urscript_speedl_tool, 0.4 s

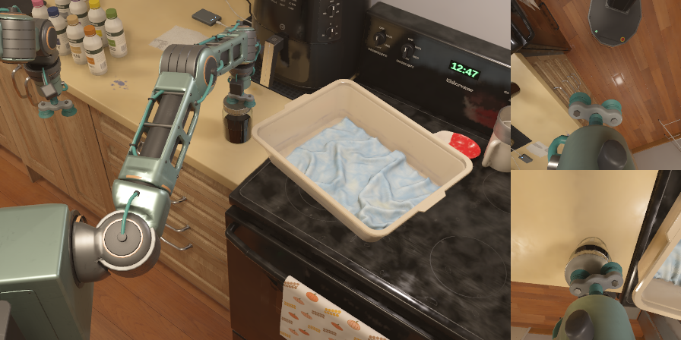R -34 1012 1212, 0 100 1, 96 1 -28, 0. L -419 826 953, 0 100 0, -99 0 -12, 40. Camera 1127, 0 73 69, 100 0 0

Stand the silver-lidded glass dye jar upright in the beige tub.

speedl(in_tool([0.001, 0.001, -0.073, 0.01, 0.00, -0.06]), a=5) # right
rq_move(255) # right
speedl(in_tool([-0.009, -0.022, 0.031, 0.24, 0.13, -0.23]), a=5) # left
rq_move(0) # left
